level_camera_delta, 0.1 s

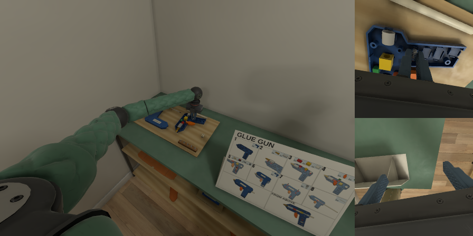R 721 313 272, 0 100 0, 94 0 -34, 110. L 118 646 760, 0 100 0, 88 0 -47, 11. Base. Head 20 40. Camera 1480, 0 65 76, 100 1 0

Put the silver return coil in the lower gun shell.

R500500500 L499499499500500500497
